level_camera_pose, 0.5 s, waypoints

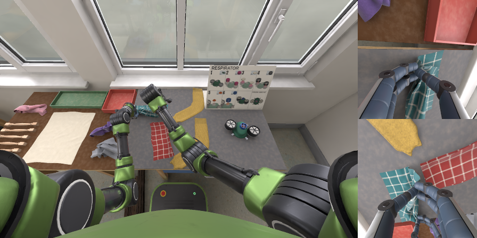R -121 652 482, 0 100 2, -11 2 -99, 0, tips 0 -7 145, 12 3 146, -12 5 147. L -299 724 511, 0 91 42, 1 -42 91, 0, tips 0 4 144, 12 -8 146, -12 -5 146. Base. Head 0 57. Camera 1518, 0 84 54, 100 0 0
R470663371500600502489502401000t500500500i500500500m500500500 L425681378500591542501458591000t500500500i500500500m500500500 B500500500 E500500

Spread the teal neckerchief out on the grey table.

R471666364501599514492514401000t500521488i500484492m500483492 Lt500480489i500517492m500515492
